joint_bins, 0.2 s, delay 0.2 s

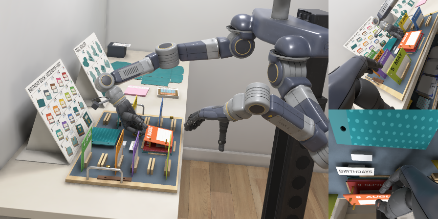R joints 10 76 -97 28 121 -105 72, 488 -60 71, -71 67 -20, -7 -36 -93, 6, tips 15 33 124, 16 62 125, 6 45 65, -10 42 58, -22 41 52. L joints 95 59 -62 104 107 -90 -50, 374 329 205, 14 -22 -97, -54 80 -26, 96, tips 15 12 123, 21 -106 124, 4 -106 125, -13 -107 122, -28 -104 102. Torso joints 558. Base. Camera 835 1600 763, -23 -91 -34, -97 22 7

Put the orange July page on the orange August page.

130 142 123 147 124 148 135 25 128 127 128 128 128 128 128 128 129 128 129 131 128 128 129 128 127 127 128 127 128 127 255 128 128 128 128 128 128 128 128 128 128 128 128 128 128 128 129 128 128 128
